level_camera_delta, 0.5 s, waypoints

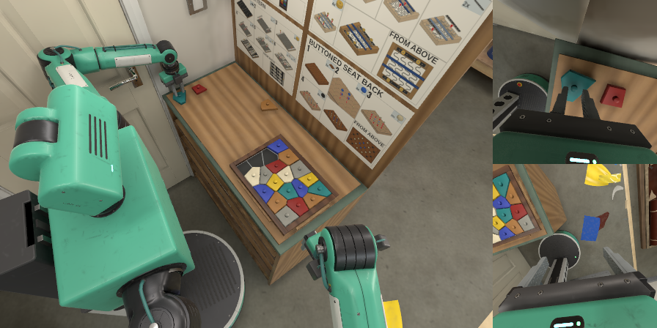R 154 667 113, 0 100 0, 44 0 -90, 110. L -332 907 936, 0 100 -1, 78 0 63, 27. Base. Camera 965, -2 86 51, 100 2 0

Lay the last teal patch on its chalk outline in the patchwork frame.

R500500500 L499516498501500500476 B500500500
